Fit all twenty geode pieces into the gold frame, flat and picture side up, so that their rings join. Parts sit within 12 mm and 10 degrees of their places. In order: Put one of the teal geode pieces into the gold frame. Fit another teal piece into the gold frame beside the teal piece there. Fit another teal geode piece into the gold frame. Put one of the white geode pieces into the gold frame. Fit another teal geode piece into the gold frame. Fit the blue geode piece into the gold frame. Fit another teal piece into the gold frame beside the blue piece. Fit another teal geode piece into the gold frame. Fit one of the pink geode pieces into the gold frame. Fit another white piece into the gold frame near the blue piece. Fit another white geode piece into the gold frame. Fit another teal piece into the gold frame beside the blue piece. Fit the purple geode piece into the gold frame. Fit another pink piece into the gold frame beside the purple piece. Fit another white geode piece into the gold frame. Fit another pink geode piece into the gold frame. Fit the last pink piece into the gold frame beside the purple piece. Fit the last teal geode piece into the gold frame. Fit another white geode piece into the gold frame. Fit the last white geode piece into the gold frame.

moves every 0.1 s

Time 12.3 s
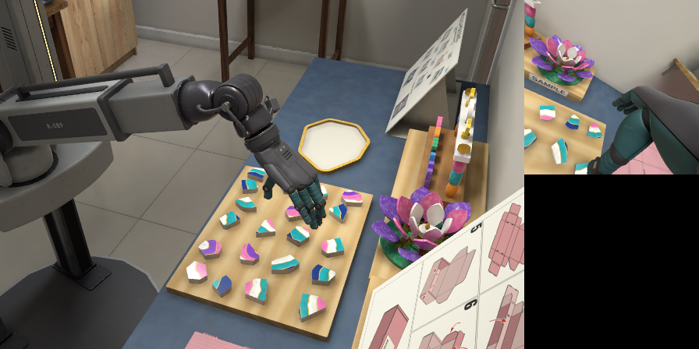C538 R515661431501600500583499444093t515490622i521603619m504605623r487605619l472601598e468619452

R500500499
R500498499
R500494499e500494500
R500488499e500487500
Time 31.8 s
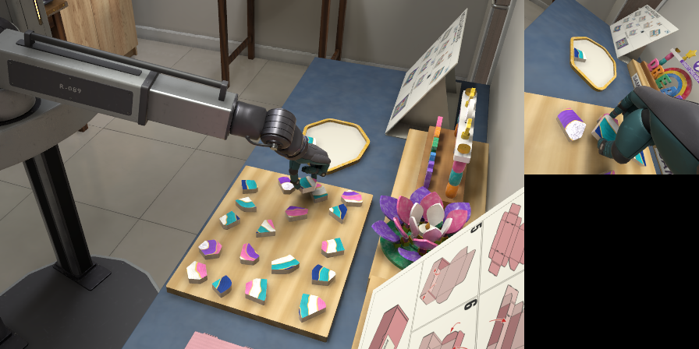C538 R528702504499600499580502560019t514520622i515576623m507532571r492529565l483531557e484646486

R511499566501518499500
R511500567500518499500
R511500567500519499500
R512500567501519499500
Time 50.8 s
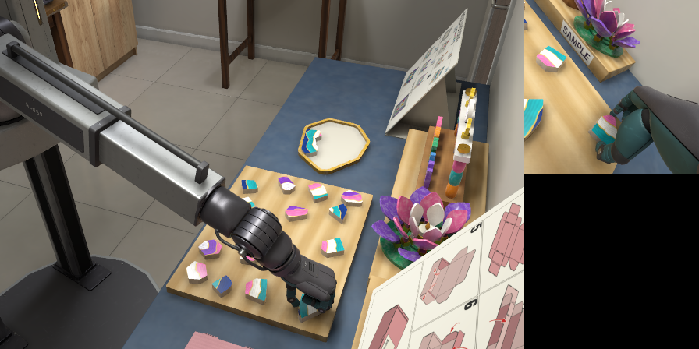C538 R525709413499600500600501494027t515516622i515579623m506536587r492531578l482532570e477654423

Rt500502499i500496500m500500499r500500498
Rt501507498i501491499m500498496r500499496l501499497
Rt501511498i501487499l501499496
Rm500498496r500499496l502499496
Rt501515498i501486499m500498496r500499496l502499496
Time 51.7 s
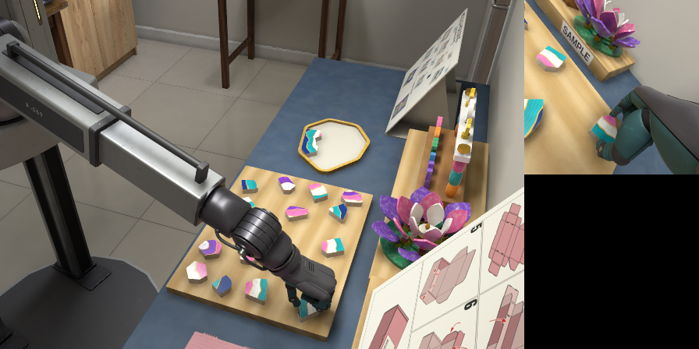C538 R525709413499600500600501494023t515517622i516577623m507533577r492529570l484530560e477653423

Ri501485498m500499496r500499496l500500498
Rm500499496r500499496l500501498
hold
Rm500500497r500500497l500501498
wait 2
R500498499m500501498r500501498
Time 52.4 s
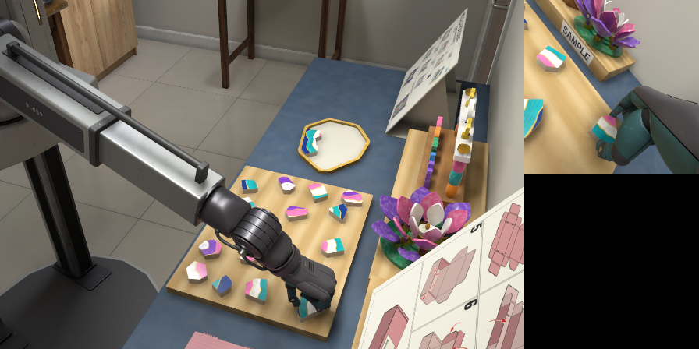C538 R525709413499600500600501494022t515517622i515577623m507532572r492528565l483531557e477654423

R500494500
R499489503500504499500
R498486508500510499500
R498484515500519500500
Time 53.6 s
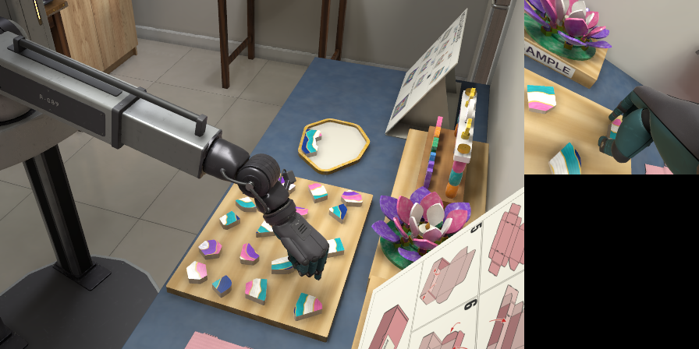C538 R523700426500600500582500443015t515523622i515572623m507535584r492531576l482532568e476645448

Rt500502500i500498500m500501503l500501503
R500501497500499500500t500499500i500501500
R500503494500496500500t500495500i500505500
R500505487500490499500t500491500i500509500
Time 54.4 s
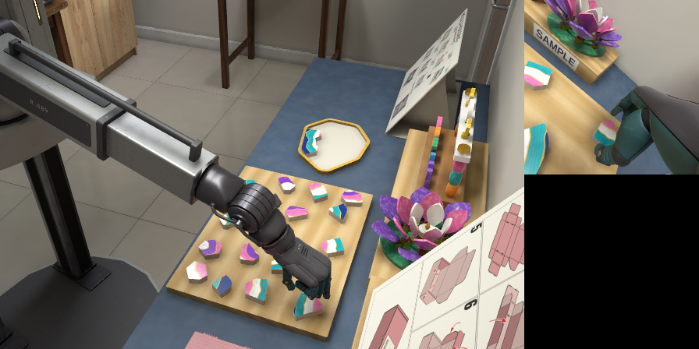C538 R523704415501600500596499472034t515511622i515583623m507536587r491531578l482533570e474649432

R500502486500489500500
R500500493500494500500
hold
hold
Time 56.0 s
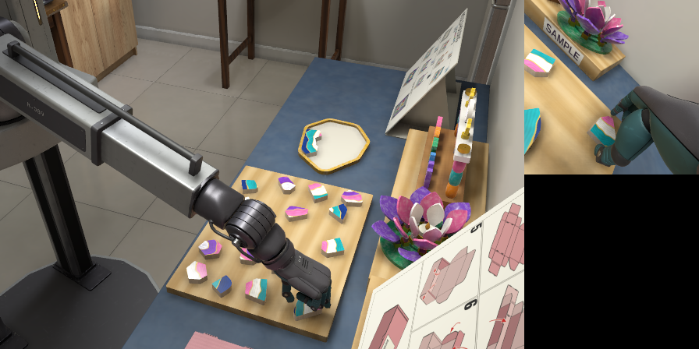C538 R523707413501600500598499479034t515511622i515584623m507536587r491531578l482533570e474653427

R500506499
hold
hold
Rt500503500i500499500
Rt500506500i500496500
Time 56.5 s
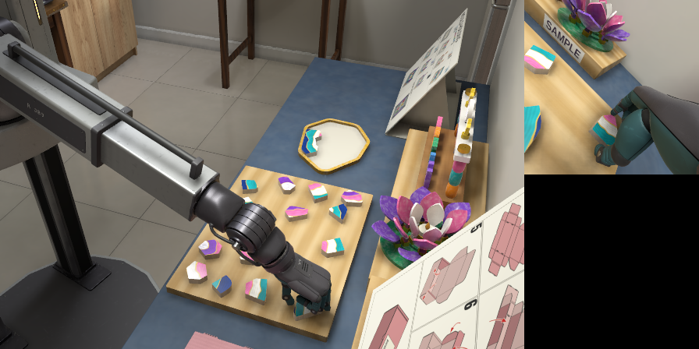C538 R523709412501600500598499479034t515511622i515584623m507536587r491531578l482533570e474654426

R500501499500499500500t500509500i500493500
Rt500510500i500490500
Rt500499499i500497500
Rt501504499i501493500m500499497r500500497l501499499
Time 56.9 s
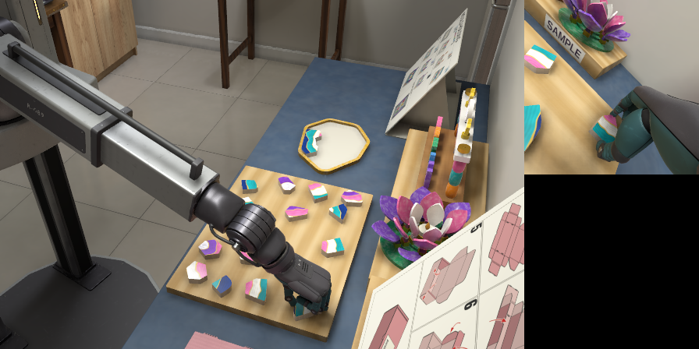C538 R524710412501600500598499480026t515517623i515579623m507536587r491531578l482533570e474654426

Rt501509497i501488499m500498496r501499496l502499496
Rt501512498i501488499m500498496r501499496
Rt501514498i501486499m500498496r500499496l502500496
Rt500515498m500498496r500499496l501499496
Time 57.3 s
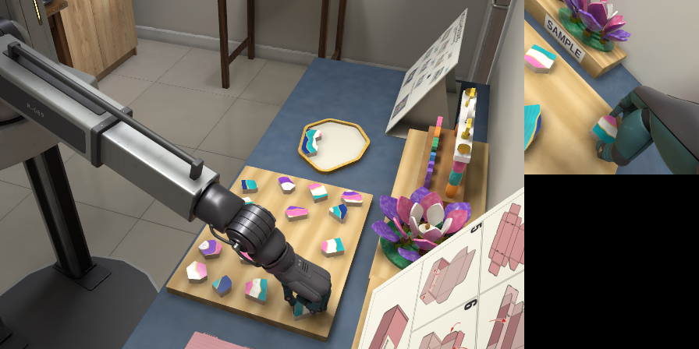C538 R524710412501600500598499480024t515516622i515577623m507534582r492530574l483531566e474654426

Rm500499496r500499496l501499496
Rm500499496r500499496l501499496
Rt501514497m500499496r500499496l501500496
Rm500499496r500499496
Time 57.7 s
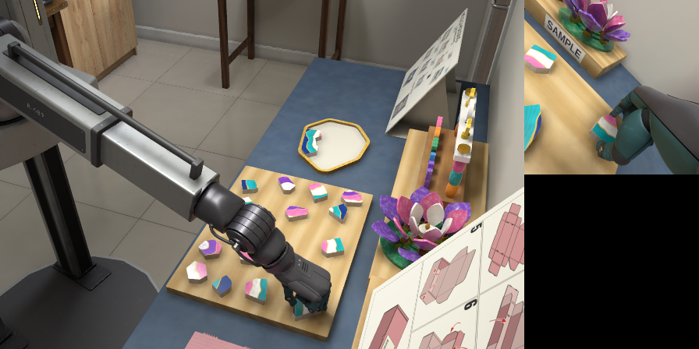C538 R523710412501600500598499480023t515517622i515577623m507533577r492529570l484530560e474654426

Rm500499496r500499496l500500498
Ri501486498m500499496r500500496l500500498
hold
Rm500500497r500500497
hold
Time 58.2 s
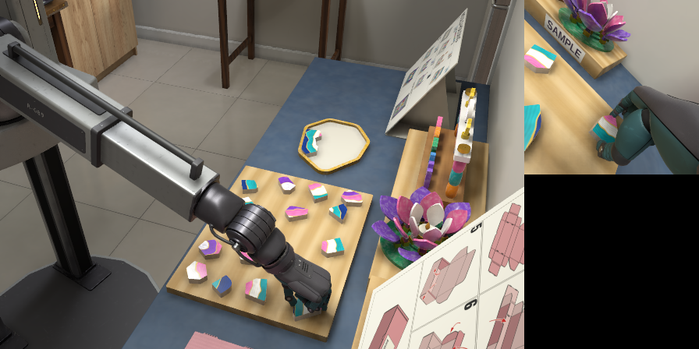C538 R524710412501600500598499480022t515517622i515577623m507531571r492528566l483531557e474654426

R500499500
R500497500
R500495499
R500493499
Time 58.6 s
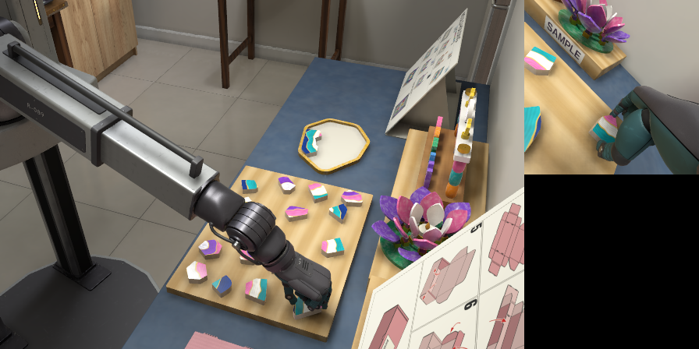C538 R524708412501600500598499480022t515517622i515577623m507532571r492528565l483531557e474653426

R500491499
R500492499
R500493499
hold
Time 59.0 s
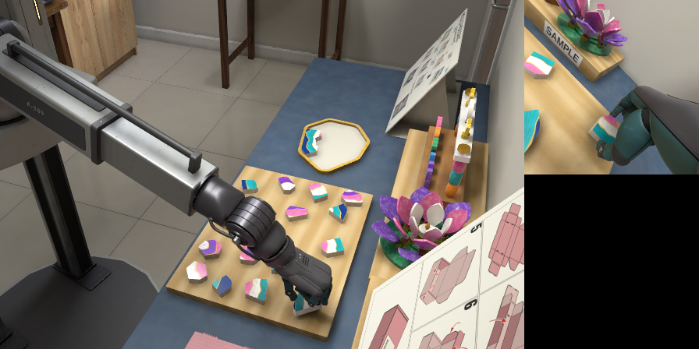C538 R524705412501600500598499480022t515517622i515577623m507532571r492528565l483531557e474651426

hold
hold
R500497502500503500500
R499494506500507500500
R498491513500515500500
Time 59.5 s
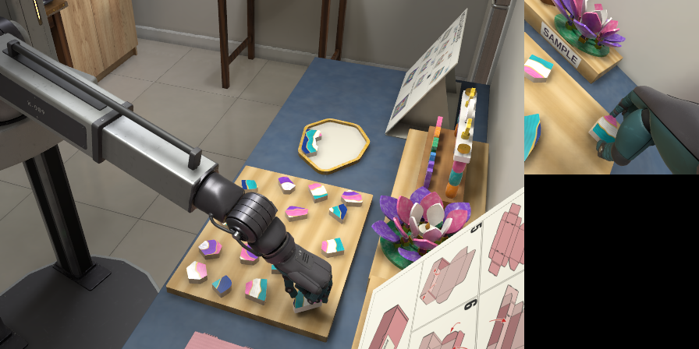C538 R524704413501600500597499477022t515517622i515577623m507532571r492528565l483531557e474649429

R498490519500522500500
R498492525500528500500
R498496529500532501500
R497499531500534501500
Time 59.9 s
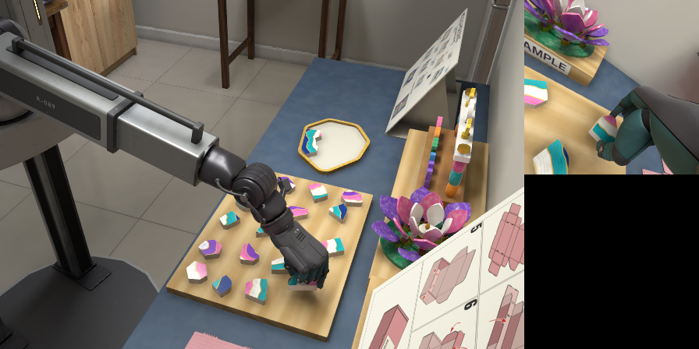C538 R522701424501600500581499441022t515517622i515577623m507532571r492528565l483531557e475646446

R497499530500534500500
R497500529500534500500
R497500529500534501500
R497501530500534501500
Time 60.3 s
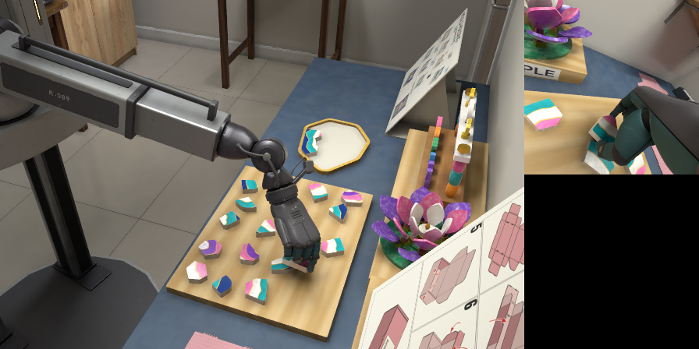C538 R521701436501600500544499410022t515517622i515577623m507532571r492528565l483531557e481646465

R498501530500534501500
R498501530500534501500
R497500530500534501500
R497500530501534501500
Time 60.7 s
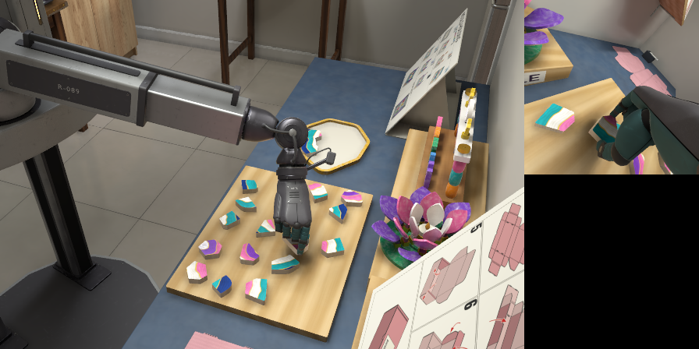C538 R520701449501600498496498400022t515517622i515577623m507532571r492528565l483531557e492647480

R497500529501534501500
R497501530501534501500
R497501529501533501500
R498500527501530501500
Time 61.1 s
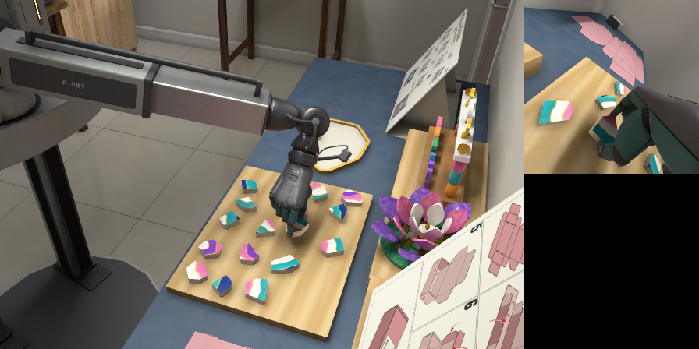C538 R519701461501600498450499413022t515517622i515577623m507532571r492528565l483531557e504647489

R498500523501526501500
R499501517501519501500
R499501510502511501500
R499500504502505501500
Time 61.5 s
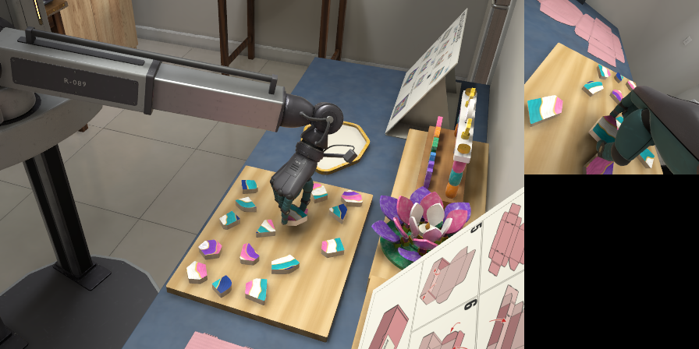C538 R518701469501600498429499430022t515517622i515577623m507532571r492528565l483531557e510647492

hold
hold
hold
B499503500
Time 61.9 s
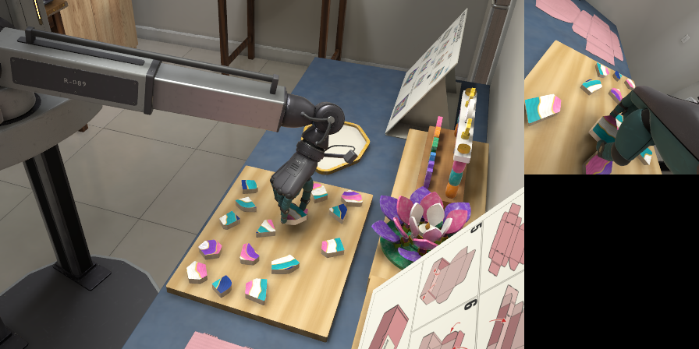C538 R518701469500600499427499431022t515517622i515577623m507532571r492528565l483531557e511647492

B499509500
B498516500
B496523500
B495530500
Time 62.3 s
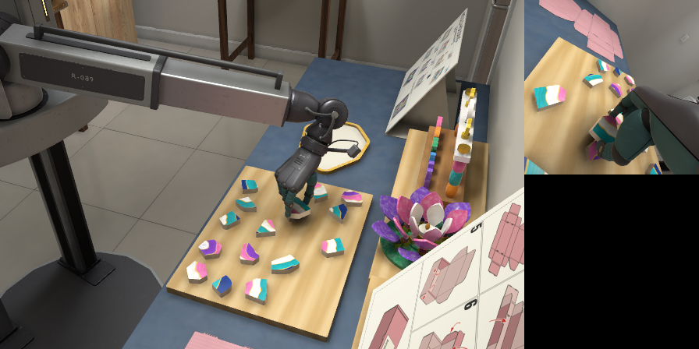C538 R520701475500600499427500431022t515517622i515577623m507532571r492528565l483531557e514647497

B494535500
B493541500
B493546499
B492550499
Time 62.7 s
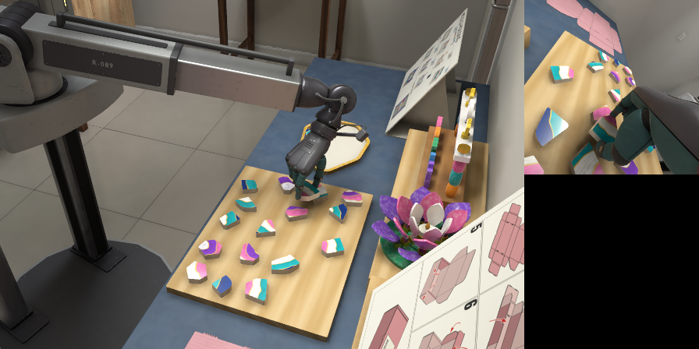C538 R528701492500600499427499431022t515517622i515577623m507532571r492528565l483531557e520647512

B491554500
R500500499 B491557500
B491559500
B490560500
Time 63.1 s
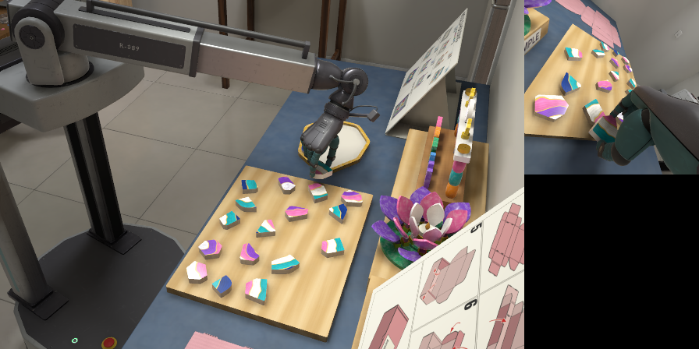C538 R539701514500600499427499431022t515517622i515577623m507532571r492528565l483531557e530647534

B490560500
B490561499
B491560499
B491558500
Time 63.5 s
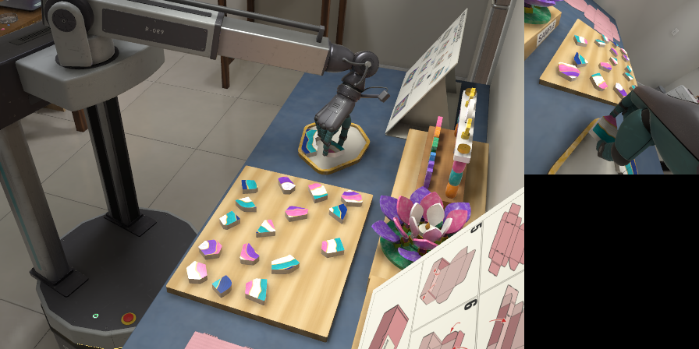C538 R549701537500600499427499432022t515517622i515577623m507532571r492528565l483531557e541647557

B491555500
B491552500
B492548500
B493543500
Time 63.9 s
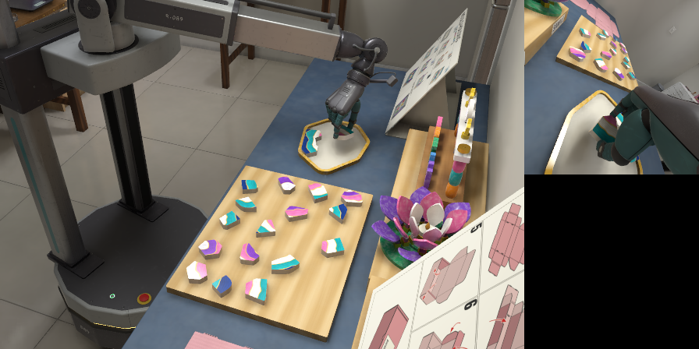C538 R557701555500600499427499432022t515517622i515577623m507532571r492528565l483531557e550647577

B494538499
B495532500
B496526500
B497520500
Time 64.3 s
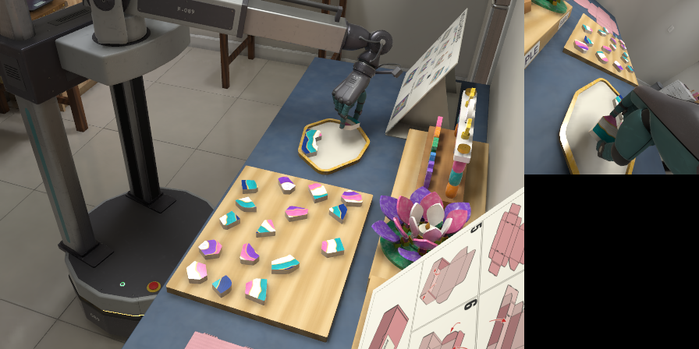C538 R563701567500600499427499432022t515517622i515577623m507532571r492528565l483531557e556647590

B498513500
B499506500
hold
hold
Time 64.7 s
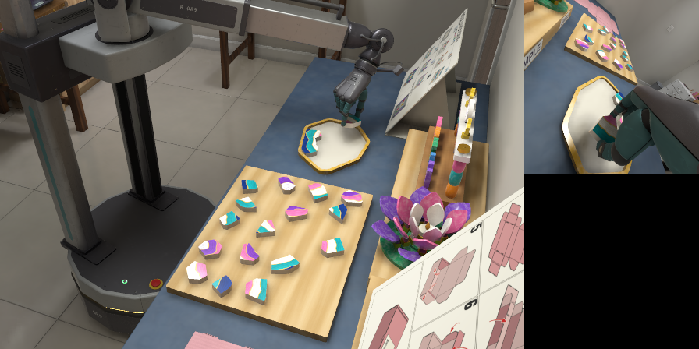C538 R565701570500600499427499432022t515517622i515577623m507532571r492528565l483531557e558647593

hold
hold
R501503500500502500500
R501506501500505500500
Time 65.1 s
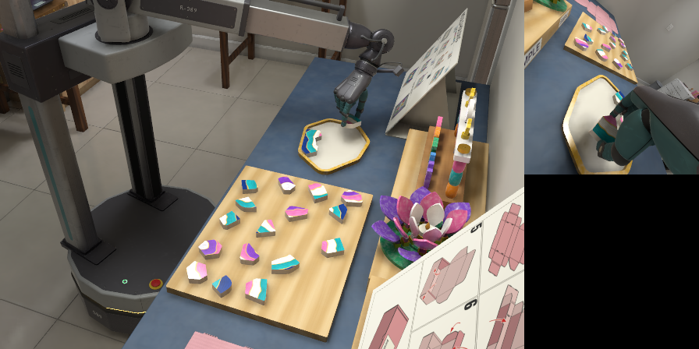C538 R565702571500600499426499433022t515517622i515577623m507532571r492528565l483531557e558648593

R503510502500510500500
R505513504500515500500
R507513505500518500500
R506510505500518501500
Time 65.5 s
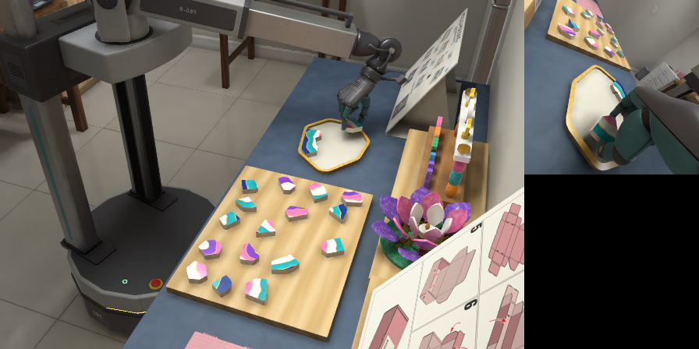C538 R567707573500600499413499451022t515517622i515577623m507532571r492528565l483531557e564652591

R504505504500513501500
R502502502500508500500
hold
R500500499501501500500
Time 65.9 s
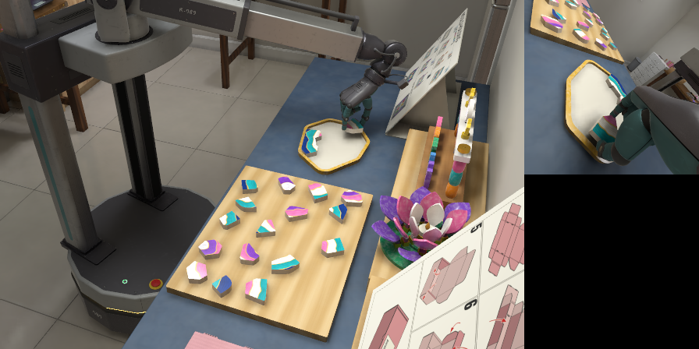C538 R568708574499600498408499460022t515517622i515577623m507532571r492528565l483531557e568654590

hold
hold
R500500499
R500502499501500499500
R500505499
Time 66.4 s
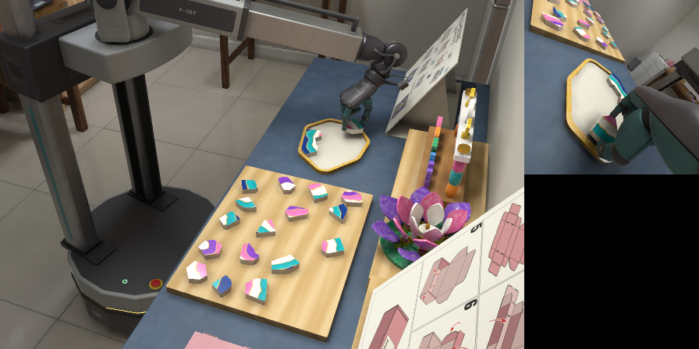C538 R568709574500600500408500460022t515517622i515577623m507532571r492528565l483531557e568654589

R499507499
R499506499502500497500
R499505499503500494500
R500503499503500493500
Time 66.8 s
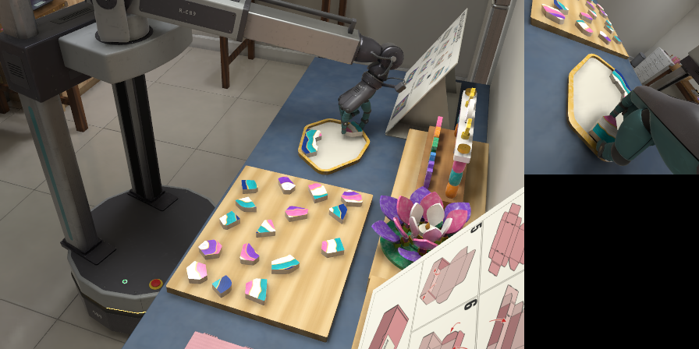C538 R568711574505600502408506460022t515517622i515577623m507532571r492528565l483531557e566655588

R500502500502500494500t500510498i501489499m500501499
R500501500t500504500i500496500m500500499r500500499
R500501499501500499500t500499500i500501500m500500501r500499500
Rm500500501r499500500
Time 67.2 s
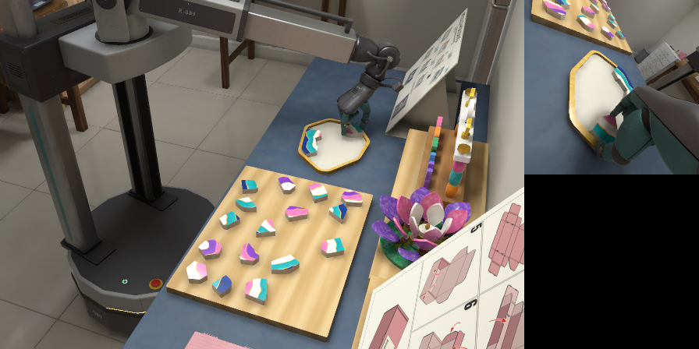C538 R568712574509600504409510460024t515516622i515579623m507532570r492528566l483531557e563655588

Rt500499500r500501500
Rt500499500i500501500r500501500
Rt500497500i500502500
Rt500496500i500505500m500500505r500500503l500500502
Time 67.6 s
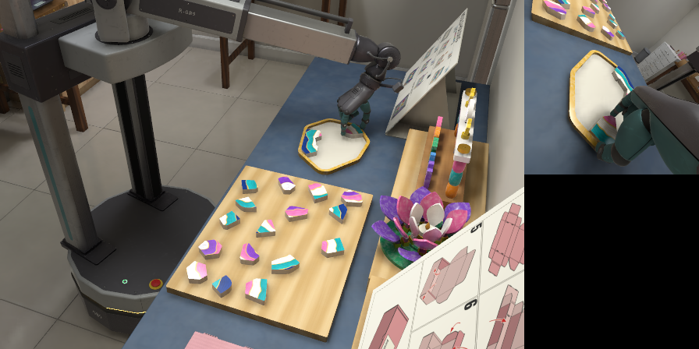C538 R568712574509600504409510460027t515514622i515581623m507532571r492529566l484531557e563655587

Rm500502509r499501505l499500508
Rm500502509r499501506l499500506
Rm500503509l499501509
Rm499503507r500501503
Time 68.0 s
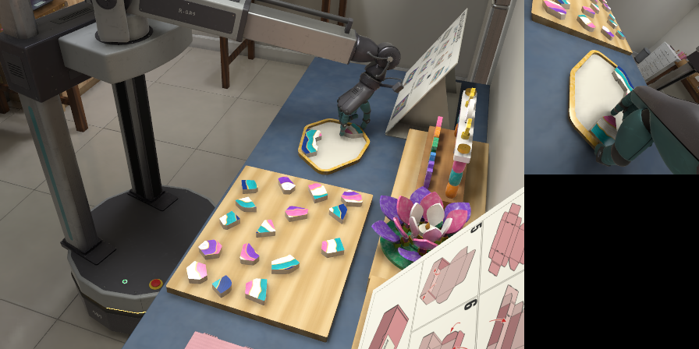C538 R568712574509600504409510460033t515511622i515584623m507534581r491529573l482531564e563655587

R500497499i500499500m499502506r500501503l500501505
R500493499t500502500i500496500r500502504l500502505
R499488496500497500500t500502500r500501503
R497485491499493500500t500506499i500492500m500500499r500500501l501501501
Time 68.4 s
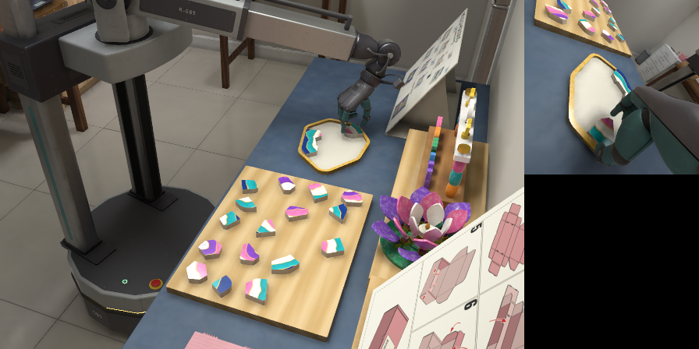C538 R568709573509600504410510458031t515513622i515581623m506536586r491531578l482532570e563652587

R495483480498485500500t501500500i500498500m500501500l500500501
R493483469498477500500t500502500
R491487460497470499500l500500501
R489492455496466499500m500500501
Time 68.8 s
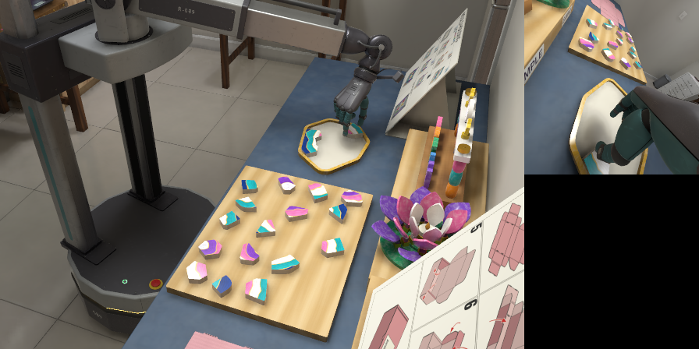C538 R565703560508600504430509429028t515515622i515579623m506537586r491531578l482532570e555647583

R489496453496463500500
R489499452496462500500
R488500452496463499500
R488500452496463499500
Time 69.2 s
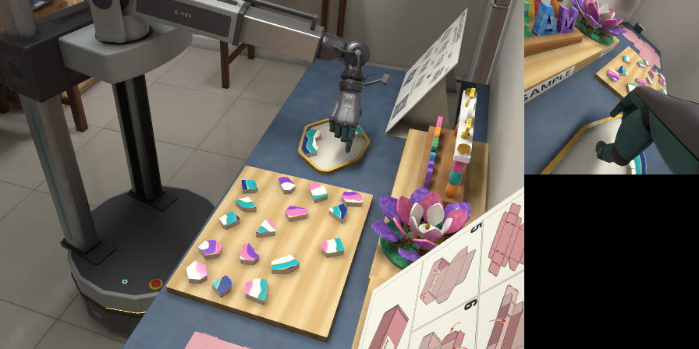C538 R560702541506600503476505403027t515515622i515580623m506536587r491531578l482532570e538646573

R489500452496463499500
R489500452497462499500
R488501452497462499500
R488501452497463499500
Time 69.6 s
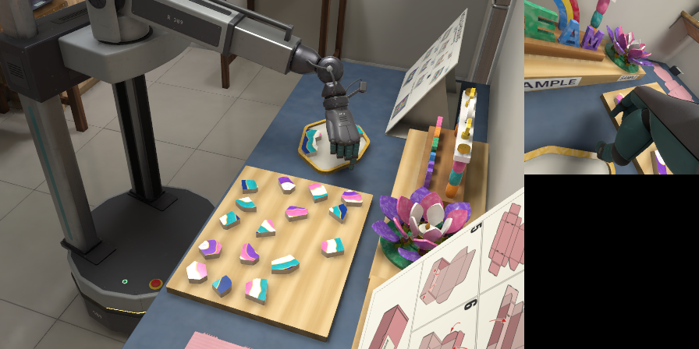C538 R556702521505600502530500405027t515515622i515580623m506536587r491531578l482532570e521647556

R488501452497463500500
R488500452497462500500
R489500451498463499500
R489500451498463499500
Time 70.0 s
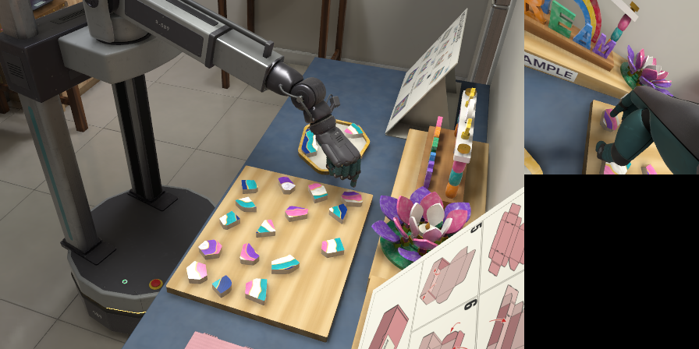C538 R551702501503600501574498433027t515515622i515580623m506536587r491531578l482532570e507648533

R489500452498464500500
R490500454498466500500
R492501462498471499500
R494504472499478499500
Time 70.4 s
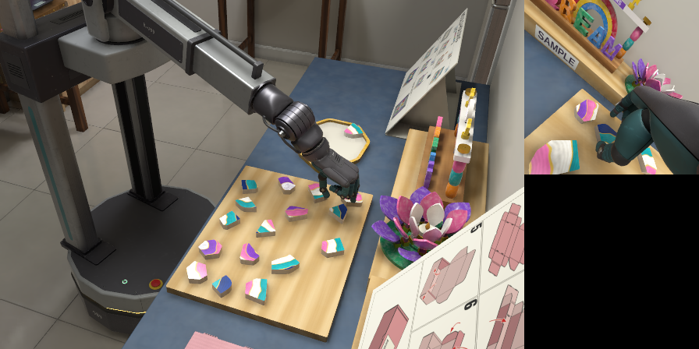C538 R547702486503600500595497469027t515515622i515580623m506536587r491531578l482532570e500648507

R496505484499488500500
R498505493500495500500
hold
R500502499
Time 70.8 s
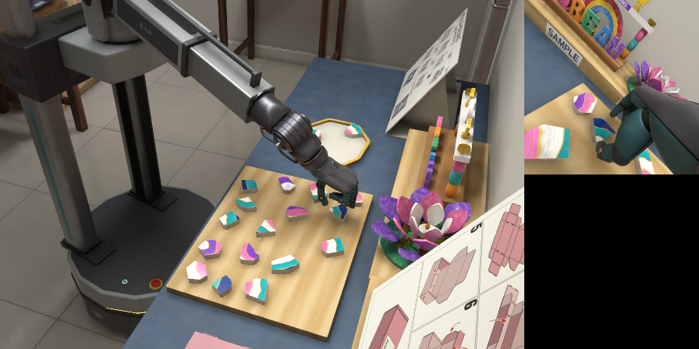C538 R546704482503600500598497480027t515515622i515580623m506536587r491531578l482532570e499650501

hold
hold
R500502500
R499505500
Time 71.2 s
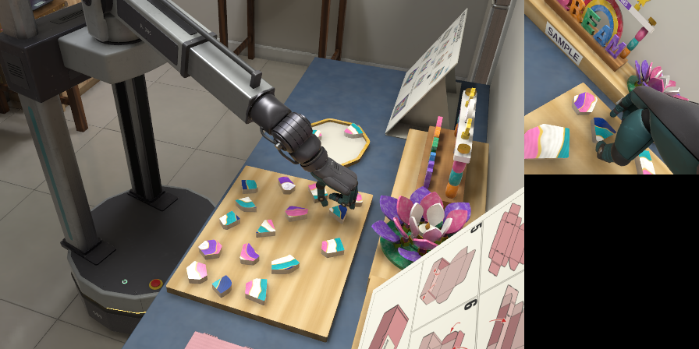C538 R546705482503600500598497480027t515515622i515580623m506536587r491531578l482532570e499650501

R499509500
R499510499
R500509499
R500507500
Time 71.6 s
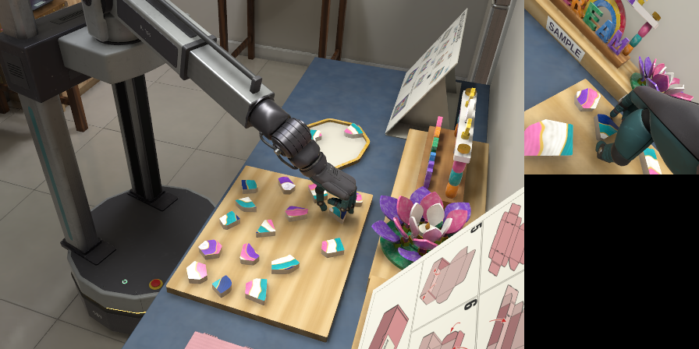C538 R546709482503600500598497480027t515515622i515580623m506536587r491531578l482532570e499654501

hold
hold
R500500499i500497500
Rt500504500i500494500
Rt500507500i500491500
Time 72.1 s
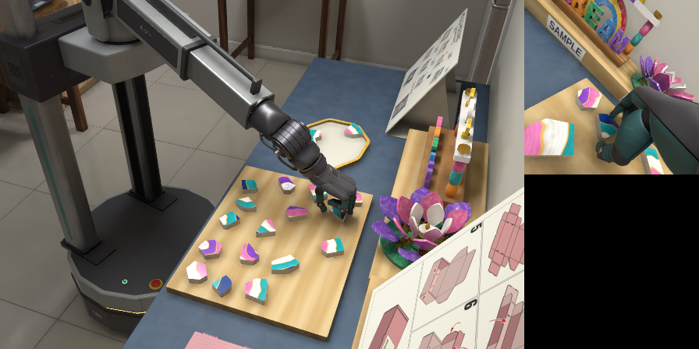C538 R546709482503600500598497480026t515516622i515577623m506536587r491531578l482532570e499654501

Rt500510500i500495500
Rt500508500i500497500
Rt500500499i500496500m500500499
R500501500t501503498i501490499m500499496r500499497l501500497
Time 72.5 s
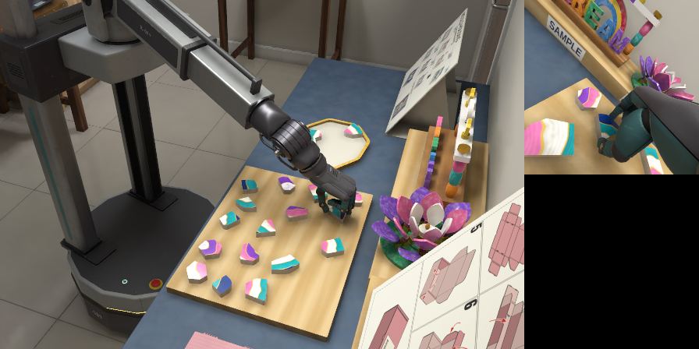C538 R546709482503600500598497480019t515521622i515575623m506536587r491531578l482532570e499654501

Rt501508497i502485498m500498496r500499496l502499496
Rt501511497i501488498m500498496r500499496
Rt501515497i501487498m501498496r500499496l502500496
Rm501498496r500499496l502500496
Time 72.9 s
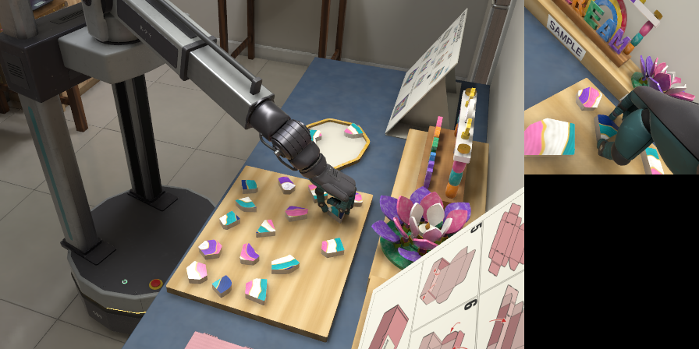C538 R546709482503600500598497480018t515519621i515571623m506534582r492530574l483531566e499655501

Rm500499496r500499496
Rm500499496r500499496l501499496
Ri502486498m500499496r500499496l500499496
Rm500499496r500499496
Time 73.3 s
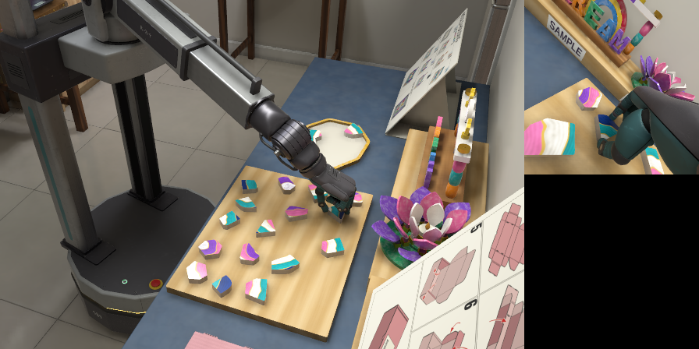C538 R546709482503600500598497480017t515520622i515571623m507533576r492528569l484530560e499655501

Rm500499496r500499496l500500498
Rm500499496r500500496l500501498
hold
Rm500500497r500500497
R500500499
R500497499
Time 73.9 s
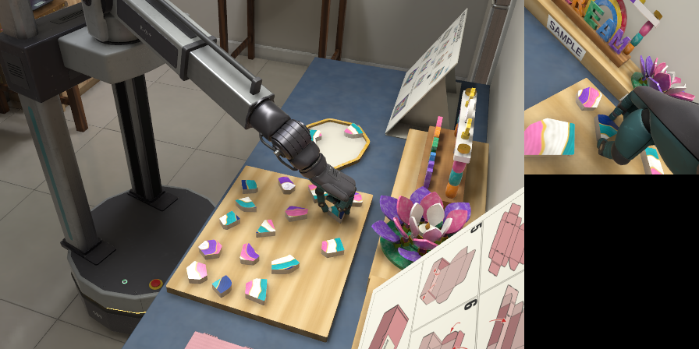C538 R546709482503600500598497480017t515520622i515571623m507532571r492528565l483531557e499654501

R500494499
R500490501
R500488503499498501500
R500486510499492501500
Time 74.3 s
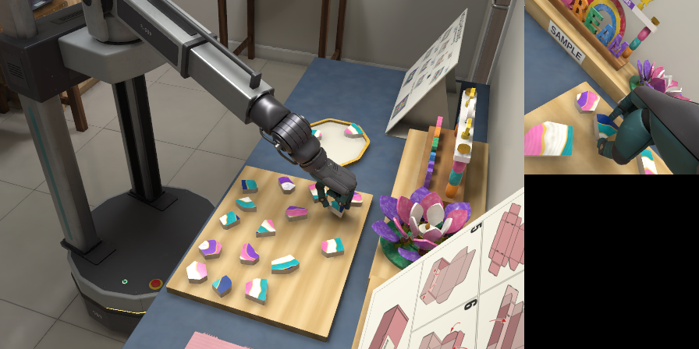C538 R546706482503600499598497481016t515520622i515571623m507532571r492528565l483531557e499651501

R500487519500485500500
R500491531500477500500
R499495539500471501500
R499498544500467501500
